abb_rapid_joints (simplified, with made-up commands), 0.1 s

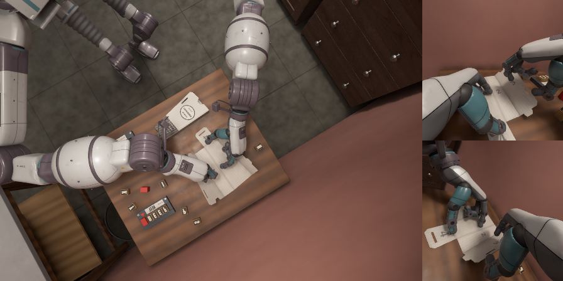R joints 101 64 -60 111 55 -67 31, 794 -326 62, 12 -10 -99, 97 23 9, 34, tips 23 21 139, 23 96 141, 9 54 93. L joints 104 18 -71 83 73 -47 47, 817 -233 19, -27 -58 -77, -90 43 -1, 54, tips 26 -8 154, 23 -109 155, 8 -54 91. Torso joints 278. Base. Camera 819 -268 1002, -5 6 -100, 82 57 0
T_ROB_R: MoveAbsJ [100.5,63.7,-59.6,111.0,54.8,-67.2,31.1], v10, fine, tool0;
T_ROB_R: g_MoveTo 34.0;
T_ROB_R: Set_thumb [22.9,20.5,138.8];
T_ROB_R: Set_index [23.2,95.9,140.7];
T_ROB_R: Set_middle [8.6,54.0,93.1];
T_ROB_L: MoveAbsJ [104.0,17.6,-70.8,83.4,72.8,-46.5,46.9], v10, fine, tool0;
T_ROB_L: g_MoveTo 53.6;
T_ROB_L: Set_thumb [25.7,-7.7,153.5];
T_ROB_L: Set_index [23.2,-109.2,155.5];
T_ROB_L: Set_middle [8.5,-54.2,91.4];
Set_torso [278.1];
Set_base [0.0,0.0,0.0];

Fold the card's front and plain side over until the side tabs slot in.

T_ROB_R: MoveAbsJ [99.6,65.5,-57.6,110.7,55.7,-66.4,36.2], v150, fine, tool0;
T_ROB_R: g_MoveTo 39.3;
T_ROB_R: Set_thumb [19.9,16.5,143.8];
T_ROB_R: Set_index [21.9,98.4,145.1];
T_ROB_R: Set_middle [8.7,54.1,93.3];
T_ROB_L: MoveAbsJ [103.8,17.1,-71.3,82.3,73.4,-47.1,46.2], v80, fine, tool0;
T_ROB_L: g_MoveTo 58.4;
T_ROB_L: Set_thumb [21.0,-4.7,154.0];
T_ROB_L: Set_index [21.2,-112.0,155.1];
T_ROB_L: Set_middle [8.5,-54.2,91.5];
Set_base [-0.1,0.0,0.0];
